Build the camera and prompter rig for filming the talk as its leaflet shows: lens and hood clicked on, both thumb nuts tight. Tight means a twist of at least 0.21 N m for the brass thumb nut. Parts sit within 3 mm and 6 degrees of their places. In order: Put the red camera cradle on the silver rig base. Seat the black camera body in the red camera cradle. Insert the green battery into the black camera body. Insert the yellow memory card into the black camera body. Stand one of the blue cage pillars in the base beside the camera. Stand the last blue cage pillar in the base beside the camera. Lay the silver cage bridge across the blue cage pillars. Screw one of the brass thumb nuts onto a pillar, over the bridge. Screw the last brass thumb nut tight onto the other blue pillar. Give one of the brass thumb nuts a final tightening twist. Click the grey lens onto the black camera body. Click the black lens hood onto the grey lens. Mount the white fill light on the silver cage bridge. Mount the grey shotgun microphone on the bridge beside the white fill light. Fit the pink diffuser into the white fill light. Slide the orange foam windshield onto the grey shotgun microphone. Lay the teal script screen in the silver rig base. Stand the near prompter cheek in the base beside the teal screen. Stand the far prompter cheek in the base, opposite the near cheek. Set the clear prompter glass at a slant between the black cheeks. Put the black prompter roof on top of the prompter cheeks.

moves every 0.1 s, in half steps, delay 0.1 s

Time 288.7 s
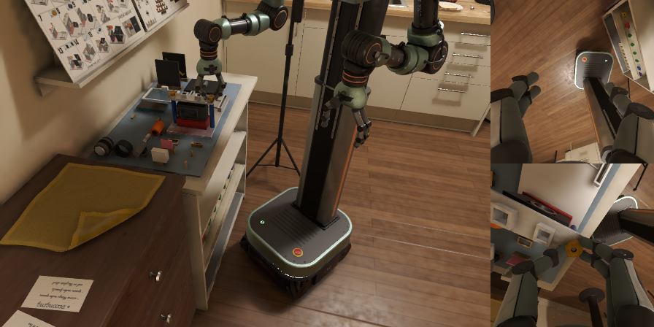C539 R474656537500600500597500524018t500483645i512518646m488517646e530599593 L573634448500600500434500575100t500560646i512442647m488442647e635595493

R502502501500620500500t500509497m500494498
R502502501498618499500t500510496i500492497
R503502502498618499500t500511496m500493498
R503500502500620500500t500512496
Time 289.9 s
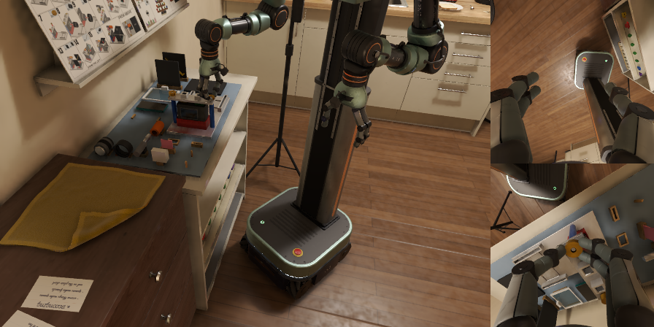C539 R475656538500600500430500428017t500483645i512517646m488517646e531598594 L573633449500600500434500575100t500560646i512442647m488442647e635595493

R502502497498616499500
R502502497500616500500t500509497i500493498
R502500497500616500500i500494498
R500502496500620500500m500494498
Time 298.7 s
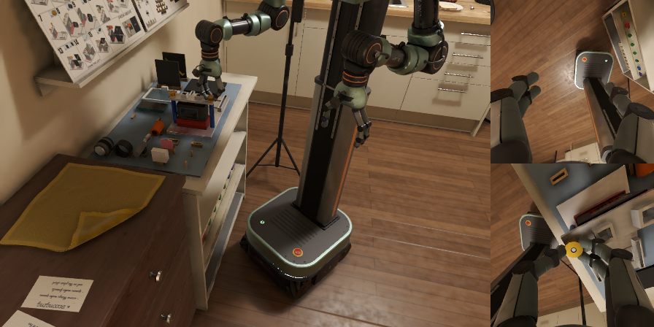C539 R475657537500600500423500564015t500484644i512517646m488515645e531598594 L573634448500600500434500575100t500560646i512442647m488442647e635595493

R500498500500532500500
hold
hold
R502498501500514500500
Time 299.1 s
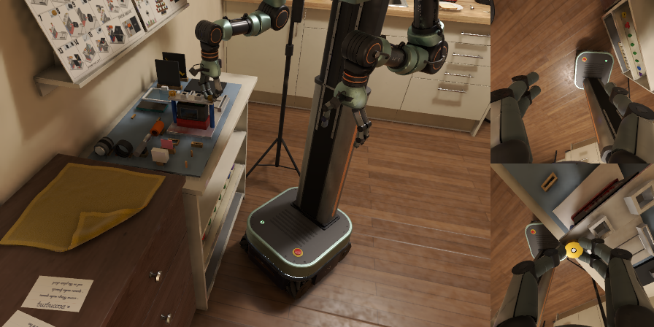C539 R475657537500600500432500574015t500484644i512517646m488515645e531598593 L573634448500600500434500575100t500560646i512442647m488442647e635595493

R502498501500526500500
R500498500500540500500
R500498500500546500500
R502498501500534500500
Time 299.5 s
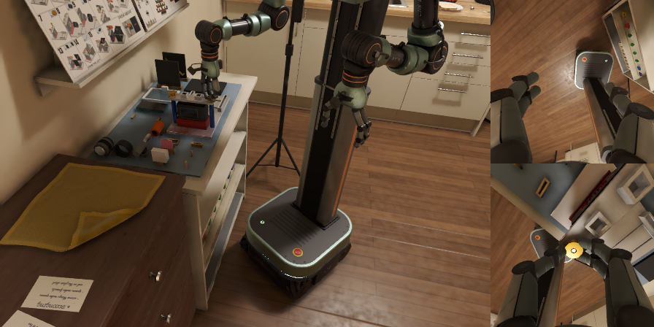C539 R475657537500600500452500588015t500484644i512516646m488516646e531599593 L573634448500600500434500575100t500560646i512442647m488442647e635595493

hold
hold
R502498501498514499500i500475488m500475488
R502498501498526499500
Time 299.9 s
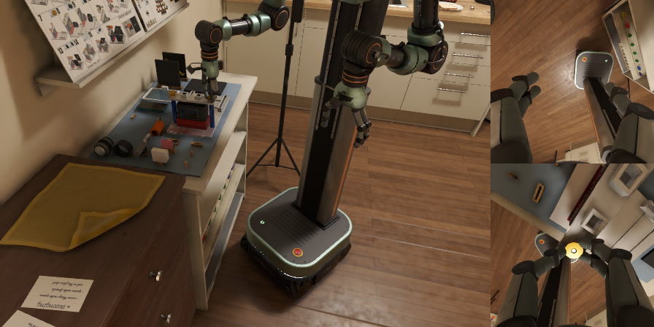C539 R474657537500600500460500592015t500484644i512516646m488516646e531599593 L573634448500600500434500575100t500560646i512442647m488442647e635595493

R502498501500540500500
R503498499500548500500
R503498499500534500500
hold
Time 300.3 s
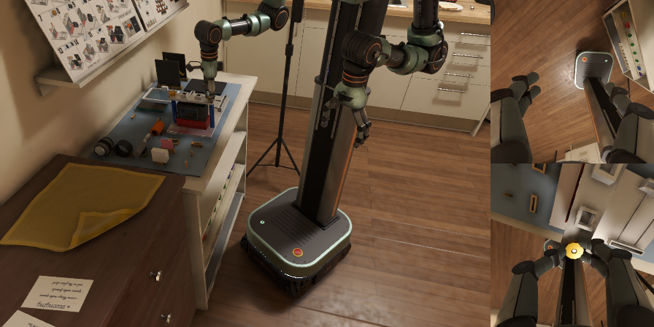C539 R474657537500600500485500599016t500484644i512516646m488517646e531599593 L573634448500600500434500575100t500560646i512442647m488442647e635595493

hold
Rt500523489i500481492m500479491
R505496503t500508497i500493498m500492498
Rt500499500i500501500m500501500
R506494501t500498500i500502500m500502500
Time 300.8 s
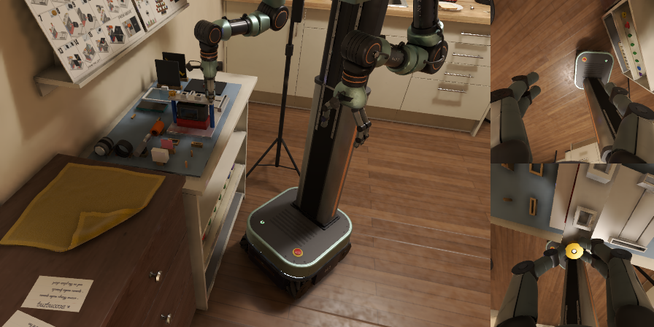C539 R474657537500600500486500599018t500482644i512516646m488518646e531599593 L573634448500600500434500575100t500560646i512442647m488442647e635595493

R506480501i500502500m500502500
R503462499500498500500
R494444499500482500500i500499499
R482436499500462500500t500499500i500501500
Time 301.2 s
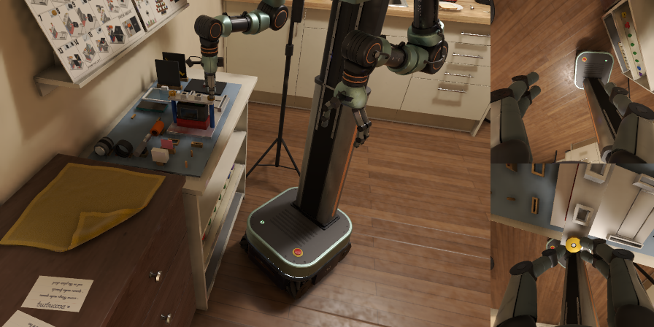C539 R475652537500600500485500599022t500481644i512519646m488520646e530598593 L574634448500600500434500575100t500560646i512442647m488442647e635595493

R459444500500438500500t500497501i500502500m500501500
R438458500500420500500
R428472501500408500500
R429486504500408500500
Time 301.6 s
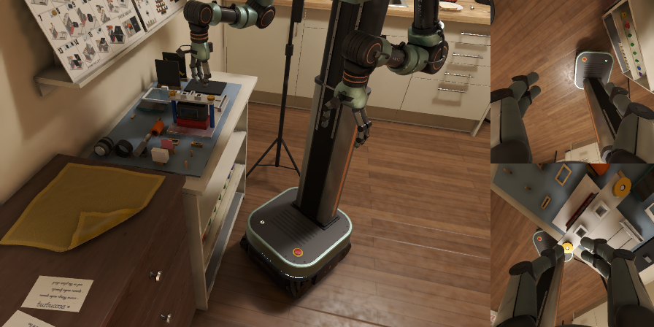C539 R465641537499600500439500580025t500479645i512521646m488521646e518597596 L573634448500600500434500575100t500560646i512442647m488442647e635595493

R433500508500408500500t500499500i500501500
R435512514500408500500
R439524519500410500500
R444532521500414500500
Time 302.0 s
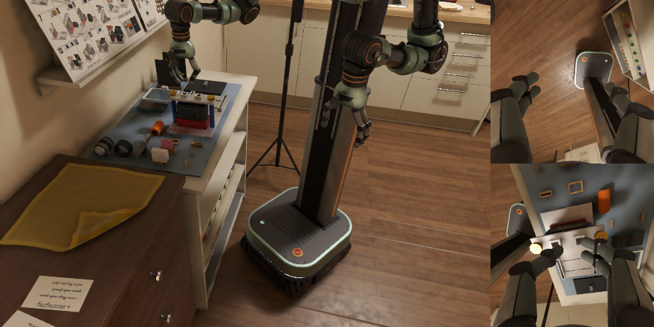C539 R450642539500600500403500524027t500478645i512521646m488521646e504594597 L573634448500600500434500575100t500560646i512442647m488442647e635595493

R450540524499418502500
R456542526499426502500
R466534520499446502500
R479524513500468500500
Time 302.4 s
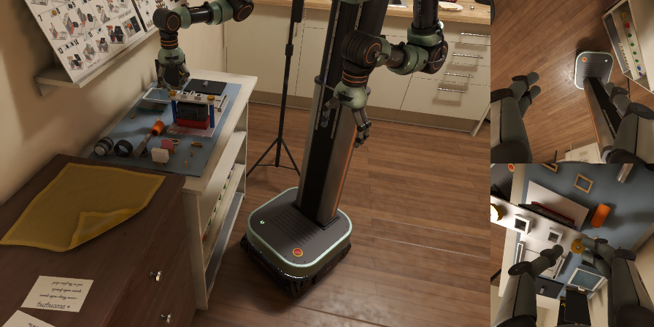C539 R439651544500600500405500468027t500478645i512522646m488521646e498591598 L573634448500600500434500575100t500560646i512442647m488442647e635595493

R492512507500484500500
hold
hold
hold
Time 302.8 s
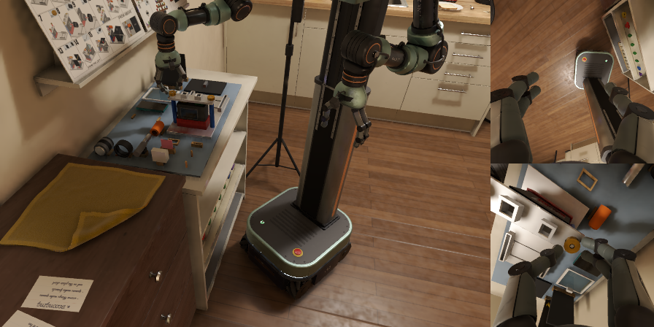C539 R437653545501600500409500459027t500478645i512522646m488521646e496591597 L573634448500600500434500575100t500560646i512442647m488442647e635595493

hold
R502498501
R502500501t500504500i500497500m500497500
R504512505i500496500m500496500
R505524507t500504500m500496500
R504518505t500504500i500496500m500496500
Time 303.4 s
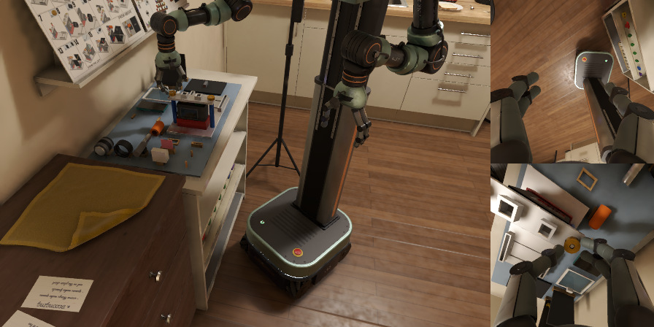C539 R437655545500600500409500459021t500481645i512519646m488519646e497592597 L573634448500600500434500575100t500560646i512442647m488442647e635595493

R503506504502504501500t500500501i500501500m500501500
R503500502500518500500t500512495i500490497m500492497
R503500502500534500500t500525487i500480492m500482492
R502500501500554500500t500533480i500472487m500474488
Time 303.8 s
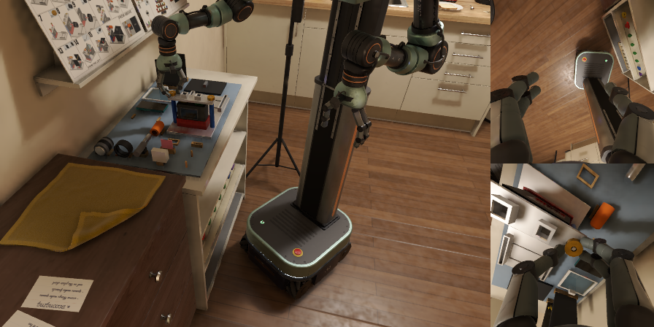C539 R437657545500600500407500464019t500482646i512520646m488517646e497592597 L573634448500600500434500575100t500560646i512442647m488442647e635595493

R502498501499566502500t500531482m500477489
R503498504500548500500i500473488m500476489
R502498505500520500500
hold
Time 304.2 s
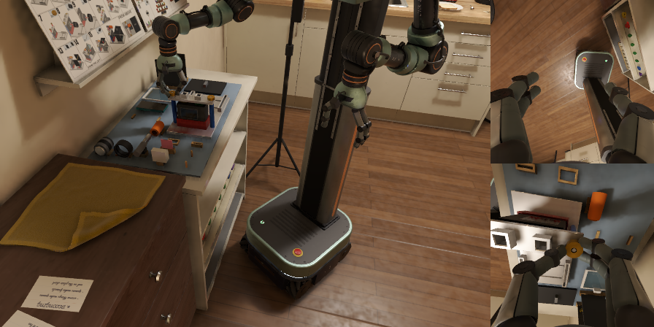C539 R438657545500600499400500500015t500484644i512517646m488516645e498592597 L573634448500600500434500575100t500560646i512442647m488442647e635595493

R502498505
hold
hold
R502498505502514501500
R502498505502526501500
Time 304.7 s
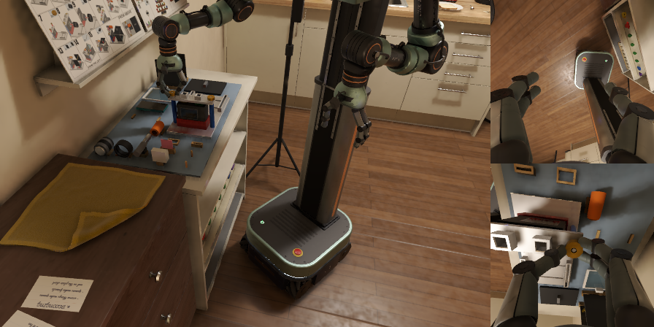C539 R438657545500600499400500502015t500484644i512517646m488516645e498592597 L573634448500600500434500575100t500560646i512442647m488442647e636595493

R503498504501540498500
R503498504501548498500
R502498505500536500500
hold
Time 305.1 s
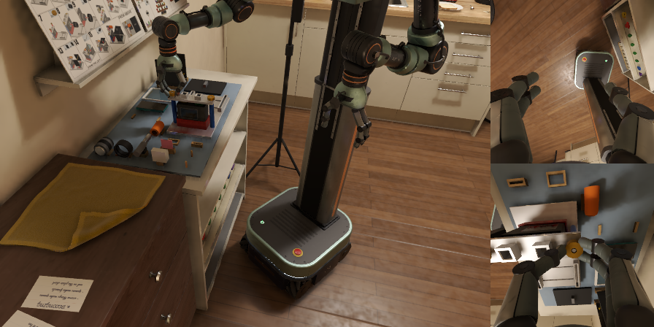C539 R438657545500600500403500526015t500484644i512517646m488516646e498592597 L573634448500600500434500575100t500560646i512442647m488442647e636595493

hold
R503498506501514498500
R503498506501528498500
R503498504500542500500
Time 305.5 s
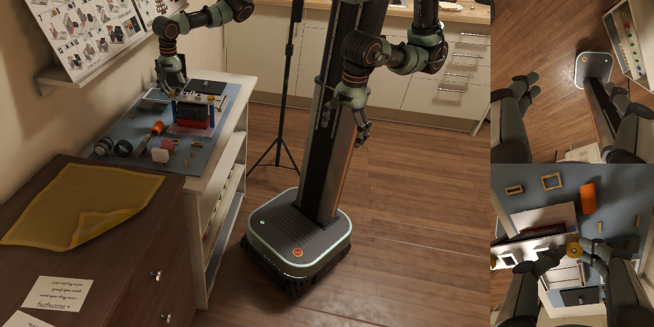C539 R438657545500600499406500533016t500484644i512517646m488516646e498592597 L573634448500600500434500575100t500560646i512442647m488442647e636595493

R502498501500548500500
R501498498500534500500i500471486m500484493
R499498497t500529483m500489495
hold
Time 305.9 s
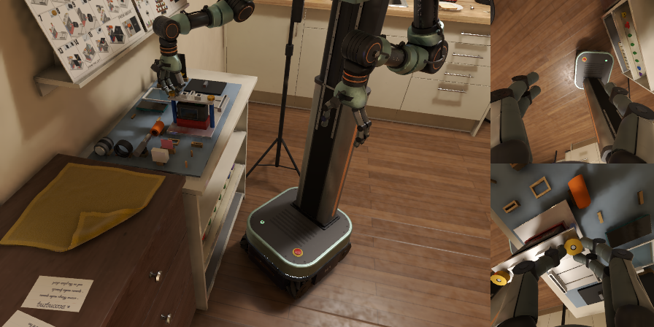C539 R438657546500600500418500557012t500484644i512519647m488508643e498592597 L573633449500600500434500575100t500560646i512442647m488442647e635595493

Rt500528484i500471486
Rt500528485m500490496
hold
R497498496499504502500
R497498496499514502500
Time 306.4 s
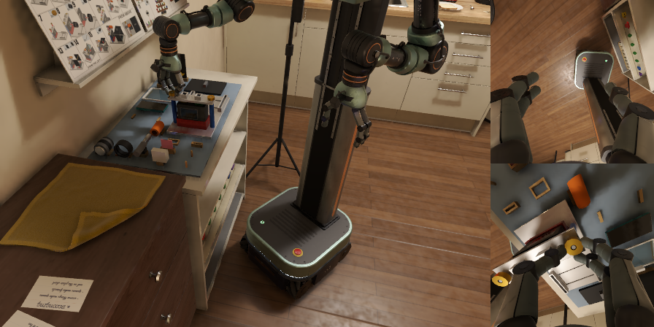C539 R438657545500600500419500558013t500484644i512519647m488509644e498592597 L573633448500600500434500575100t500560646i512442647m488442647e635595493

R497498496500524500500m500490496
R497498496500540500500t500527485i500471486
R497498496500548500500i500472487
R497498496500534500500i500471486
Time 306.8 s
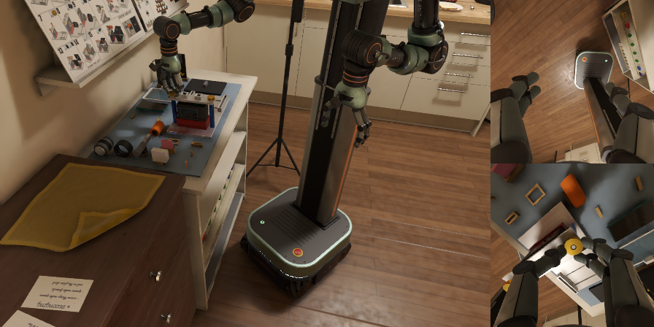C539 R438657545500600500432500573013t500484644i512520647m488509644e498592597 L574633448500600500434500575100t500560646i512442647m488442647e635595493

R495498497499514502500
Ri500468485m500498500
Rt500526486i500467484m500504502
Rt500525486i500468484m500507503
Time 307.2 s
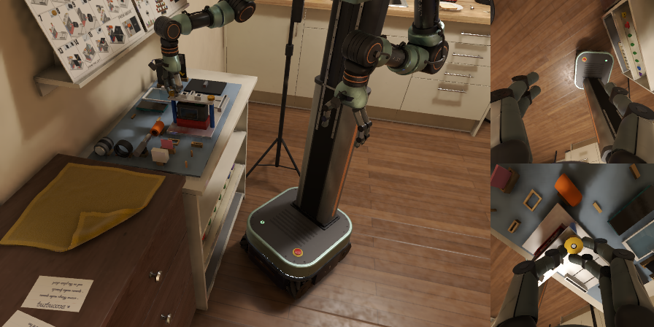C539 R439657545499600500439499579009t500486644i512521647m488502641e499592597 L574633448500600500434500575100t500560646i512442647m488442647e635595493

Rt500525487i500469485m500507503
Rt500519491i500477491m500505503
R492496498t500506498i500492498m500501501
R492494498t500499500i500501500m500501500
Rt500498500i500502500m500502500
R491492495498498499500t500497500i500503500m500504500
R491482495500480500500i500503500
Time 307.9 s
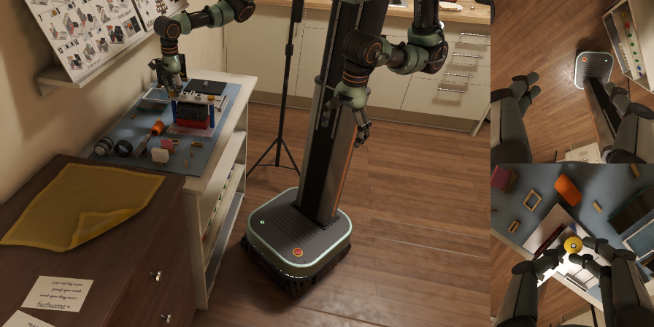C539 R439657545500600500440500580013t500482644i512523647m488501640e499592597 L573633449500600500434500575100t500560646i512442647m488442647e635595493

R491474495499458502500t500499499i500501500m500505501
R493480496499432502500i500498500m500505502
R500492500500414500500t500499500m500511503
R503498502500406500500t500498501m500512504
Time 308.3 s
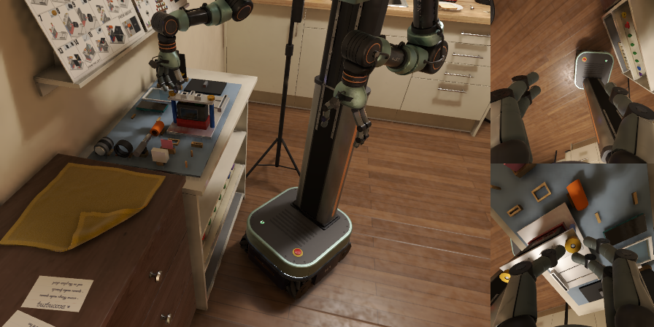C539 R437653545499600500415500552017t500481644i512524647m488507642e497591598 L573634448500600500434500575100t500560646i512442647m488442647e635595493

R504498505500404500500t500497502i500498500m500512504
R503498504500404500500m500508503
R502498501502408501500
R502498501502444501500t500499500m500503501
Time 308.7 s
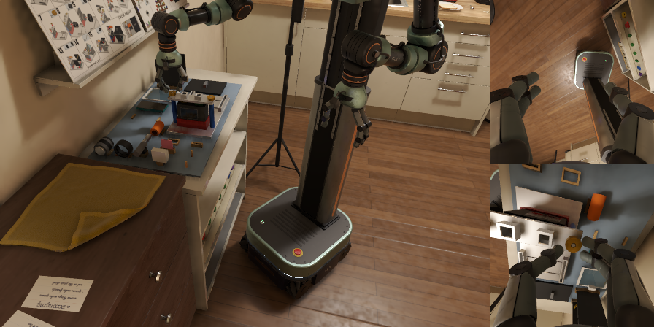C539 R437653545499600500403499476026t500478646i512522647m488520646e497591598 L573633448500600500434500575100t500560646i512442647m488442647e635595493

R502498501500478500500
R502498501
hold
hold
hold
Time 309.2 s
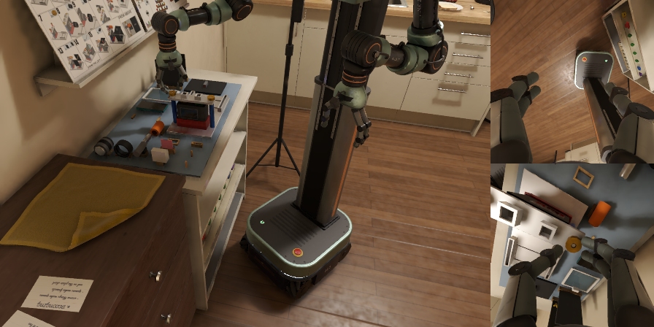C539 R437653545499600500406500467027t500477645i512522647m488521647e497591598 L573634448500600500434500575100t500560646i512442647m488442647e635595493

hold
R503496499
hold
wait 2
R503514502t500505500i500494500m500495500
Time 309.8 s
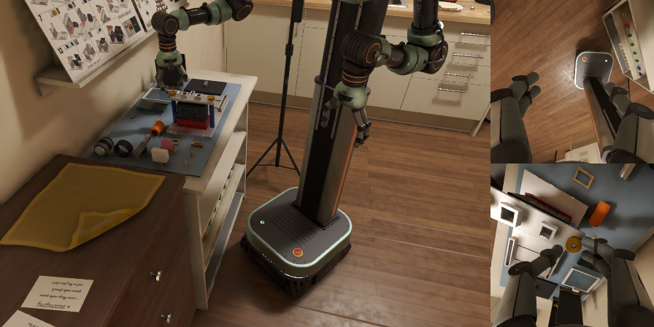C539 R438653545499600500406500467027t500477645i512522647m488521647e497591598 L573634448500600500434500575100t500560646i512442647m488442647e635595493

R503526504
R503520504t500505500i500494499m500495500
R503508504500504500500t500505500i500499499m500500499
R503500502500518500500t500512495i500488495m500491496
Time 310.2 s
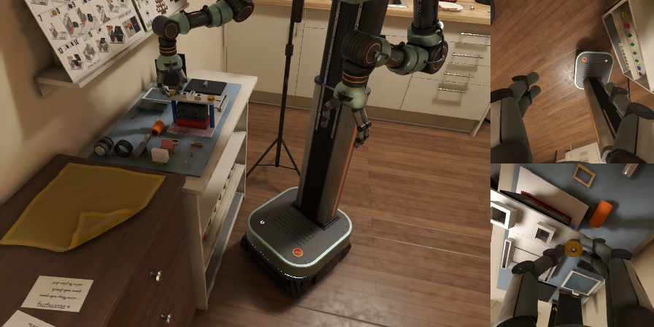C539 R437657545499600500406499467020t500481646i512519647m488517647e498592597 L573634448500600500434500575100t500560646i512442647m488442647e635595493

R503500502500534500500t500524488i500479491m500482492
R504500500500554500500t500526486i500475490m500478491
R503498499500568500500t500528484i500473489m500477490
R504498497500548500500t500529482i500471487
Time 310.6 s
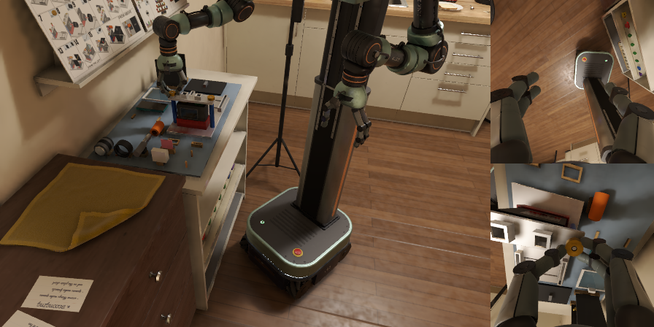C539 R438657546499600500400499497014t500484645i512519646m488512644e498592597 L573633449500600500434500575100t500560646i512442647m488442647e635595493

R503498495t500529483m500485493
Rt500528484i500472488m500486494
Ri500470487
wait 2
Rt500515493i500484494m500492497
R502496497t500501500i500499500m500499500
Rt500499500i500501500m500501500
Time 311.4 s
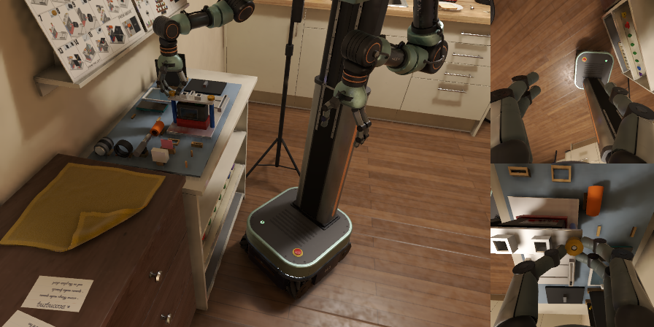C539 R438657546499600500401499510015t500484644i512520647m488512645e498592597 L573633449500600500434500575100t500560646i512442647m488442647e635595493

R502494497t500498500i500502500m500502500
R502480497t500498500i500502500m500503500
R498462495t500501499i500499499m500499499
R485450489496500503500t500492500i500507499m500510500
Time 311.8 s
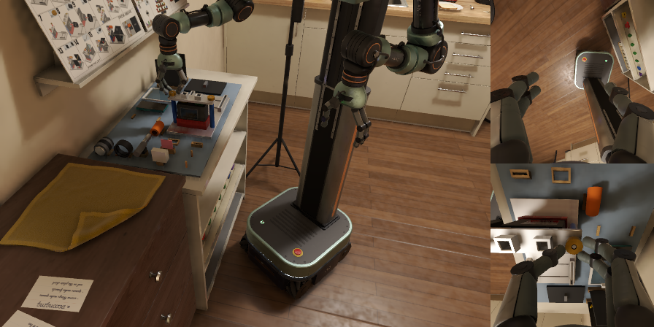C539 R438655545499600500401499512021t500481645i512523647m488515645e498592598 L573633448500600500434500575100t500560646i512442647m488442647e635595493

R469448482494500506500t500483500i500515499m500520501
R449454469483498518500t500482501i500514500m500521502
R433464460473496528500
R433476456470496529500t500494500
